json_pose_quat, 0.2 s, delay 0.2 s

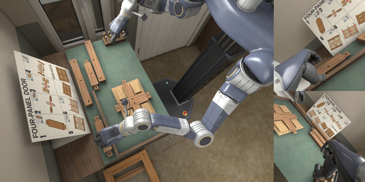R 396 -304 156, -1 0 -100, 95 32 -1, 29, tips 16 16 107, 16 77 108, 6 44 74, -10 40 66, -21 39 59. L 656 154 87, 23 -1 -97, -97 6 -23, 46, tips 15 -16 124, 21 -77 125, 4 -78 125, -13 -79 121, -27 -81 109. Base. Camera 609 259 825, -23 -32 -92, -90 42 8
{"right": {"position": [0.396, -0.304, 0.156], "rotation": [0.002, -0.583, -0.812, 0.003], "gripper": 0.029, "thumb": [0.016, 0.016, 0.107], "index": [0.016, 0.077, 0.108], "middle": [0.006, 0.044, 0.074], "ring": [-0.010, 0.040, 0.066], "little": [-0.021, 0.039, 0.059]}, "left": {"position": [0.656, 0.154, 0.087], "rotation": [0.081, -0.679, 0.725, -0.085], "gripper": 0.046, "thumb": [0.015, -0.016, 0.124], "index": [0.021, -0.077, 0.125], "middle": [0.004, -0.078, 0.125], "ring": [-0.013, -0.079, 0.121], "little": [-0.027, -0.081, 0.109]}, "base": [0.000, 0.000, 0.000]}

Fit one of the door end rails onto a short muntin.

{"right": {"position": [0.389, -0.324, 0.162], "rotation": [0.002, -0.574, -0.819, 0.000], "ring": [-0.010, 0.040, 0.065]}, "left": {"position": [0.677, 0.137, 0.076], "rotation": [0.094, -0.699, 0.703, -0.090], "gripper": 0.047, "thumb": [0.015, -0.015, 0.124], "middle": [0.004, -0.077, 0.125]}}
